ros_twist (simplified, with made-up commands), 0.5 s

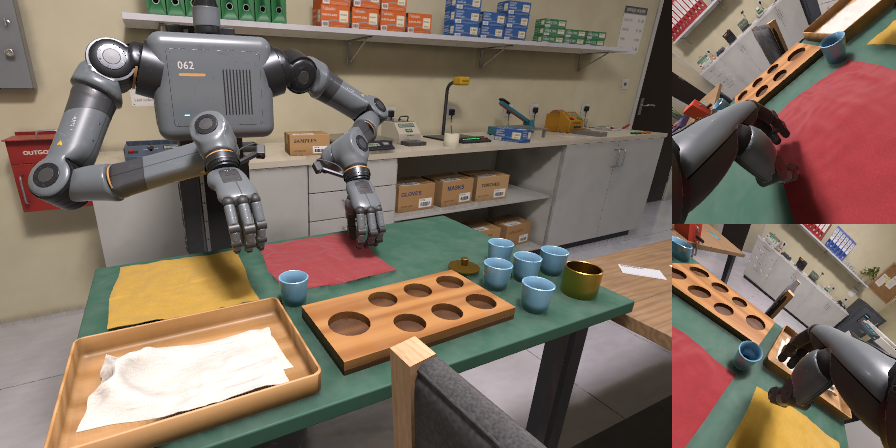R 500 -22 114, 16 5 -99, 99 4 16, 42, tips 17 18 124, 26 76 124, 6 76 124, -15 76 121. L 406 248 39, 2 -4 -100, -100 6 -2, 42, tips 17 -18 123, 26 -76 124, 6 -76 124, -15 -77 121. Base. Camera 1167 -159 381, -86 39 -34, 42 91 1

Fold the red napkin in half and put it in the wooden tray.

right_twist: {linear: {x: -0.114, y: 0.130, z: -0.033}, angular: {x: 0.02, y: 0.17, z: 0.02}}
right_gripper: {position: 0.041}
right_thumb: {thumb_x: 0.000, thumb_y: 0.000, thumb_z: 0.000}
right_index: {index_x: 0.000, index_y: 0.000, index_z: 0.000}
right_middle: {middle_x: 0.000, middle_y: 0.000, middle_z: 0.000}
right_ring: {ring_x: 0.000, ring_y: 0.000, ring_z: 0.000}
left_twist: {linear: {x: 0.000, y: 0.000, z: 0.000}, angular: {x: 0.00, y: 0.00, z: 0.00}}
left_gripper: {position: 0.042}
left_thumb: {thumb_x: 0.000, thumb_y: 0.000, thumb_z: 0.000}
left_index: {index_x: 0.000, index_y: 0.000, index_z: 0.000}
left_middle: {middle_x: 0.000, middle_y: 0.000, middle_z: 0.000}
left_ring: {ring_x: 0.000, ring_y: 0.000, ring_z: 0.000}
cmd_vel: {linear: {x: 0.000, y: 0.000}, angular: {z: 0.000}}
